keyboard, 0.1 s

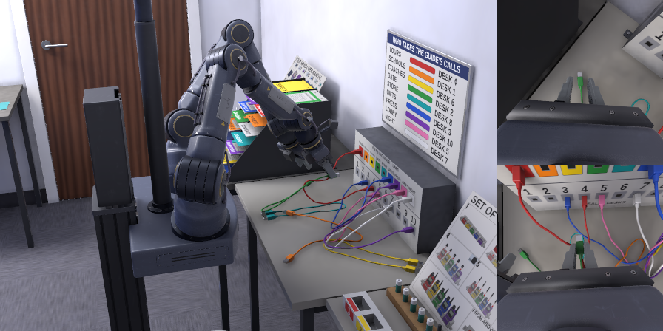R 236 803 1737, 48 87 13, 27 0 -96, 14. L 168 852 1921, 38 83 39, 71 0 -70, 28. Base. Camera 938, -1 40 91, 100 3 0

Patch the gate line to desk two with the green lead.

R> x14 L> d1 f14 s2 i2 q2 l2
